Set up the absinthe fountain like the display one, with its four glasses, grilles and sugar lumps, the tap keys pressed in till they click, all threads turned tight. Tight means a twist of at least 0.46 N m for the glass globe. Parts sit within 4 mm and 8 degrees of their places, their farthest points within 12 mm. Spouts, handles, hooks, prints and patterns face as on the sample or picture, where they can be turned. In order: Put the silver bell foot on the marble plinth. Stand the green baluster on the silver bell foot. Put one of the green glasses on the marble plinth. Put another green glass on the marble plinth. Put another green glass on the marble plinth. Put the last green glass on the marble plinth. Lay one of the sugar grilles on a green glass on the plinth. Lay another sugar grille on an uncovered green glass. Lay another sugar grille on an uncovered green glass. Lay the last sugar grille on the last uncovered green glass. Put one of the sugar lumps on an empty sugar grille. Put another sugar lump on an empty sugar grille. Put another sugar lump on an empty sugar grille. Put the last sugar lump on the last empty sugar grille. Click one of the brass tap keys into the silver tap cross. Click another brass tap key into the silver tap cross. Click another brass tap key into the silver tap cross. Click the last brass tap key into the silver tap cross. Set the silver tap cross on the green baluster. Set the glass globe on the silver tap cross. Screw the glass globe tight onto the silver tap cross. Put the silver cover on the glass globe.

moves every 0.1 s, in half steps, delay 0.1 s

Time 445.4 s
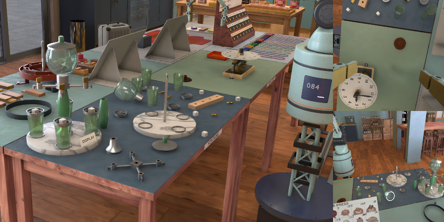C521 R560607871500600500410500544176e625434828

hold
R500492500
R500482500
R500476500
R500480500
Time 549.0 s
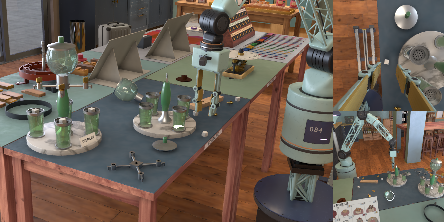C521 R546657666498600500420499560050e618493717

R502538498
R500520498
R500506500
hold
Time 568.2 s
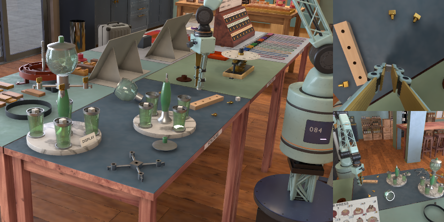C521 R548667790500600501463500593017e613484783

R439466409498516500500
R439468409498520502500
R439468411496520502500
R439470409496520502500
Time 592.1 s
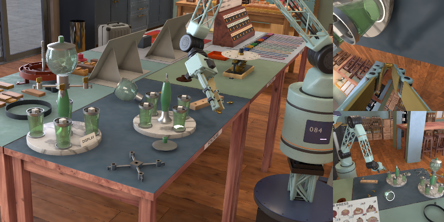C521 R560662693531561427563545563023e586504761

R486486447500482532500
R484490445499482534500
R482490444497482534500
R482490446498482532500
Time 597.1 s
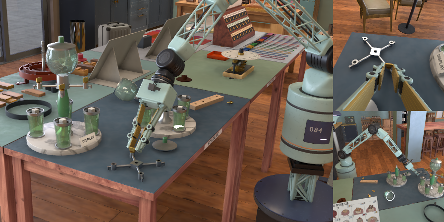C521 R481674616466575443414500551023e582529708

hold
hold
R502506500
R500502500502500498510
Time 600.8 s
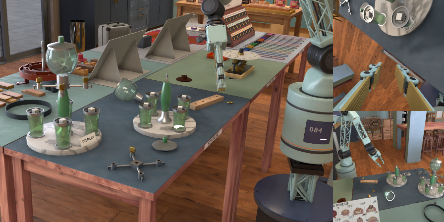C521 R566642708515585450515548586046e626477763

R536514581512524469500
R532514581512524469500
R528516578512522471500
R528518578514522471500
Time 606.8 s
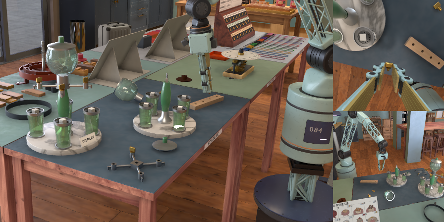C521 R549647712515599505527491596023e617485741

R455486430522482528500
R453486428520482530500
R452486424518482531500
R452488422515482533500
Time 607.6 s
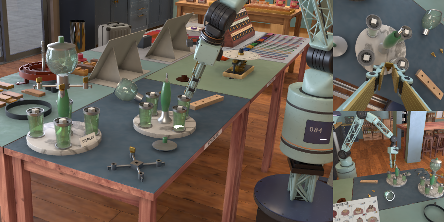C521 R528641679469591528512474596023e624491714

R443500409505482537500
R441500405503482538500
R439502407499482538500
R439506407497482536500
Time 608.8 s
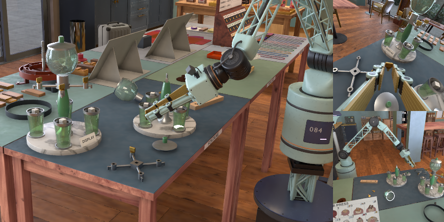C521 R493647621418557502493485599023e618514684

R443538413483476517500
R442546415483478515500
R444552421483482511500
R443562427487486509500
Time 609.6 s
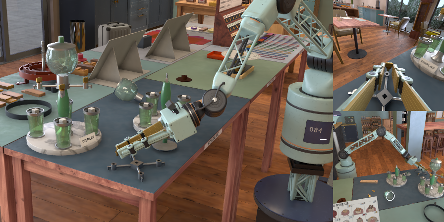C521 R472668589413545479476499597023e601544669

R488522503
hold
hold
hold
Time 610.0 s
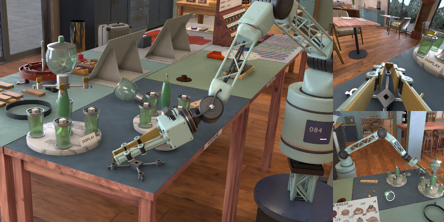C521 R470672589413544477475500597023e599549668

hold
R500508502
R500514502
R500516502500502502500
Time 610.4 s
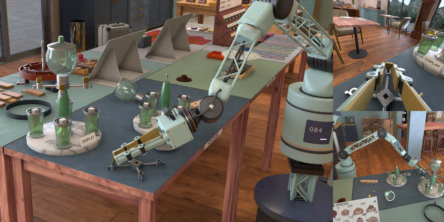C521 R470672589413544478475500597023e599549668

R500512500
R500512500
R500512500
hold
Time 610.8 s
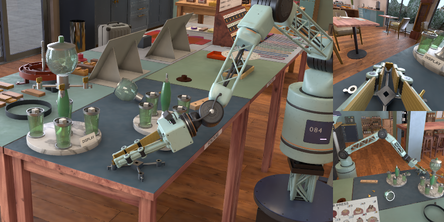C521 R470675589412543478476499597023e598552667

hold
hold
R500502500500500498510
R500502500500500498509
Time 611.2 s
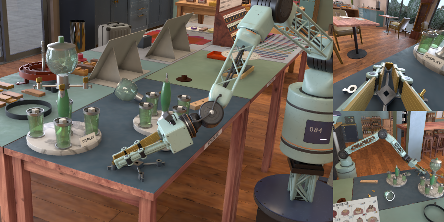C521 R470676589413543478476499597023e598552667

hold
hold
hold
hold
R498498502500500496500
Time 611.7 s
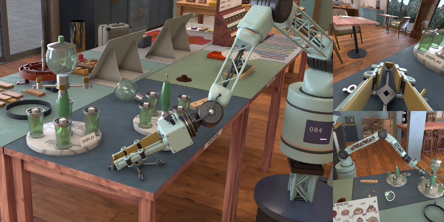C521 R470676589413544478476500597032e598552667

R498496502503500490500
R496494502505500484500
R498496498506500478500
R498494500506500476500
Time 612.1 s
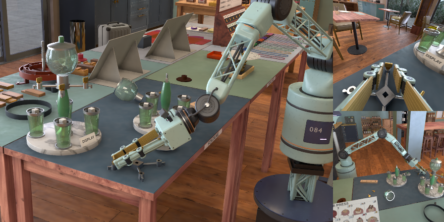C521 R469675590418553480476499597032e598550669

R498492500504500476500
R496494500504500478500
R496496500504498480500
R496496500505498482500
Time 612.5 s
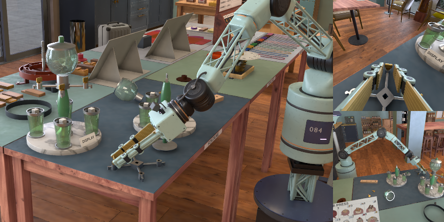C521 R469674589426564482476500597032e597547671

R496494500503500482500
R496498498503500482500
R498496500503500482500
R498498500506500480500
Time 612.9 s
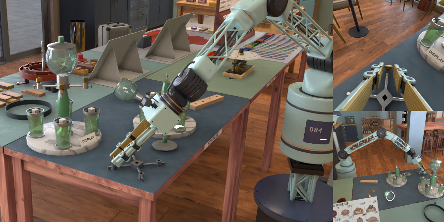C521 R468673589434573484476500597032e595548673

R496498500506500480500
R494498500506498476500
R494494500506498472500
R494494498506500470500
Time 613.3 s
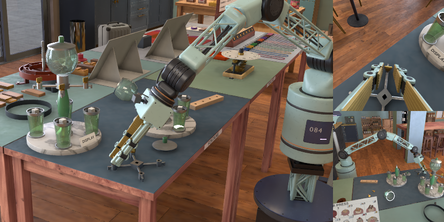C521 R467672589446583487476499597032e591552674

R494498496506500470500
R494500498506500472500
R494500500504500476500
R496500500503498484500
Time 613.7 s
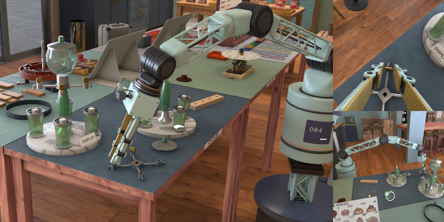C521 R466671588467594492476500597032e581572673

hold
R498502500500500498500
hold
R500502502500502500488
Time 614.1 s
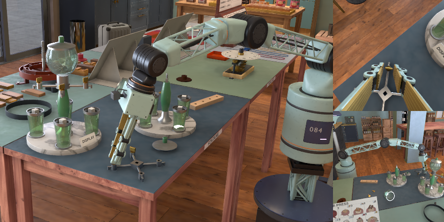C521 R466671588470595492475500597032e579578672

hold
R500498500
hold
hold
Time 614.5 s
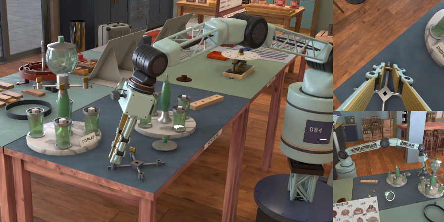C521 R466671588470595492476500597023e579578672

hold
R500500500500500500495
hold
hold
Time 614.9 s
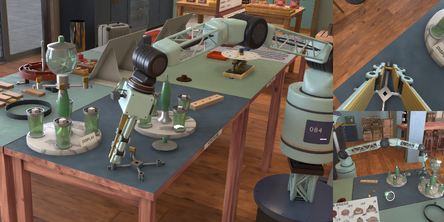C521 R466671588470595493476500597023e579578672

R500500500500492500500
R500500500500484500500
R498500502500474500500
R498500504500468500500
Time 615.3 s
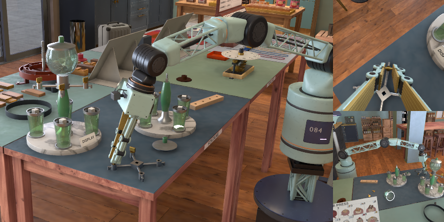C521 R466671588471595490468500595023e579577673

R498500504498464500500
R500500502498464500500
R500500502500464500500
R500500502500464500500
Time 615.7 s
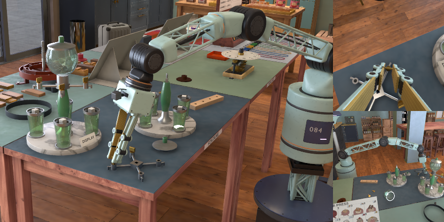C521 R465671589474595482442499581023e577571678

R498500502500464498500
R498500502500464498500
R498500502498464500500
R498500502498466500500
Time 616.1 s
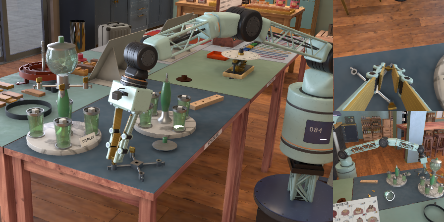C521 R465671589480595477424499566023e575573680

R498500502500474500500
R498502500500482500500
R500506500500490500500
R500510500
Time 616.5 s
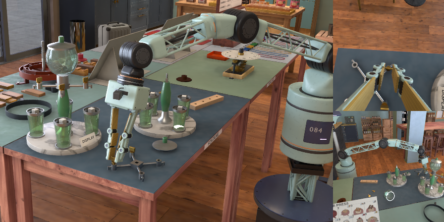C521 R465671589484595474414500551023e572575682

R500514500
R500516500
R500516500
hold
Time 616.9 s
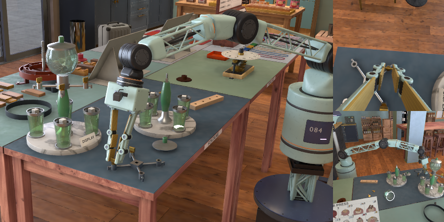C521 R465672589484595473414500550023e572576682

hold
R500506500
R500502500500502500510
R500502500500502500509
hold
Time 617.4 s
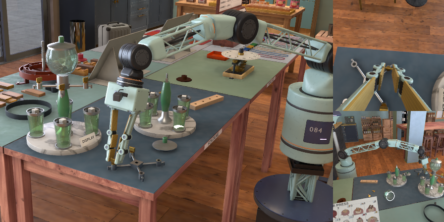C521 R465672589484595473414500551023e572576682

hold
hold
hold
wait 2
R501480508
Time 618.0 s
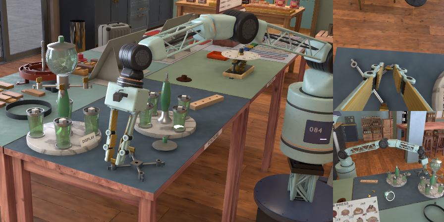C521 R465673589484595473414500551032e572576682

R502462520
R498452552
R494460584
R492466606
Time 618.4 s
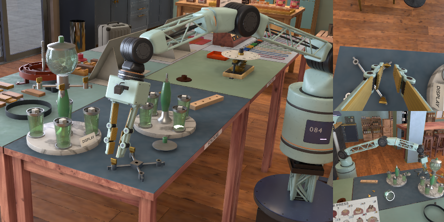C521 R465667594483595473414499551032e573567685

R493468612
R495476612502502496500
R497478614502506494500
R499478612505512492500
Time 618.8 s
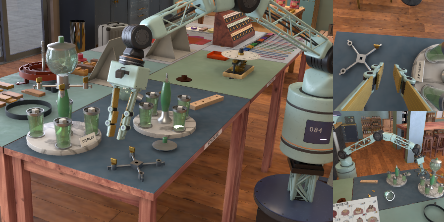C521 R463661617483595472414500552032e574547700

R501478612505516490503
R503482613505518488500
R505484615507520488504
R507484615507522488500
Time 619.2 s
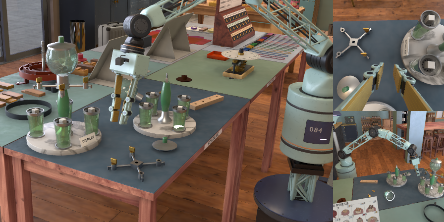C521 R464656641485596475420503560032e575535713

R509486613507522488505
R509486615507522490500
R511488613507522490500
R515488614507522490500
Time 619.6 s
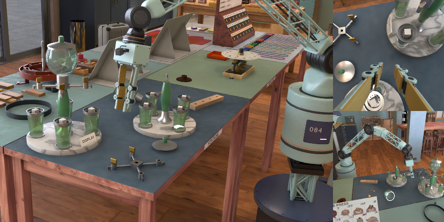C521 R465653665487597479431507572037e577525725

R515490614507522488500
R517490614507522488500
R517492614507522490504
R519492612507522490500
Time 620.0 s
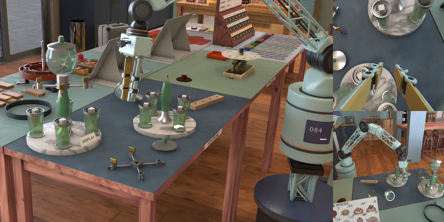C521 R469651692490598483446509584037e580516740

R521494612509524491505
R523496612509524491500
R524496610509522493500
R525498612509522493500
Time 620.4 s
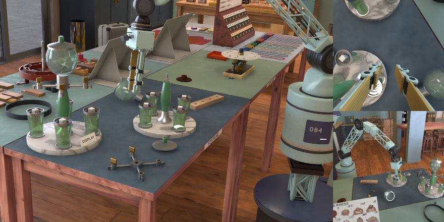C521 R474650713492599487459508591042e582511748

R527500612509522493500
R530502611509522493500
R532502611509524493503
R534506609509524493500
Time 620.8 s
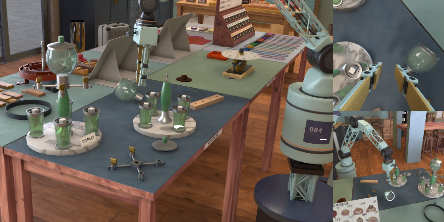C521 R480649737494600492475506596042e585506759

R534508609509522493500
R536512609509522493500
R538516607509520493500
R542520606506518494500
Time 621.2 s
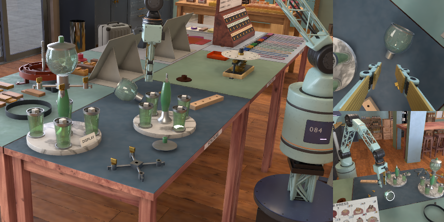C521 R488652762498600496493503600045e589501771

R542524604506514496500
R542536600
R541546591504504498500
R531554569
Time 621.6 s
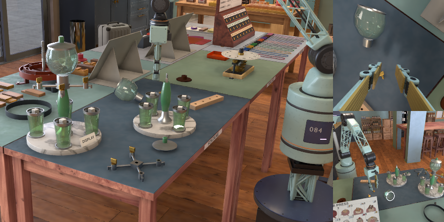C521 R496656781499600498501502600045e591500779

R521552542
R509538517
R504520506
hold
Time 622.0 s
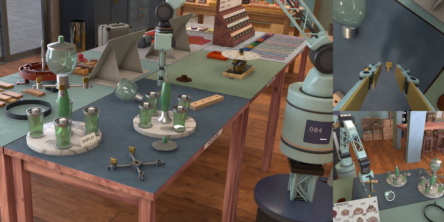C521 R501667792499600499502501600045e589502785

hold
R498500498
hold
hold
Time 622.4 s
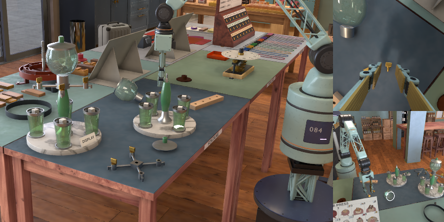C521 R501667792499600500502500600045e588502784

hold
R500518500500500498500
R498534502
R498544502
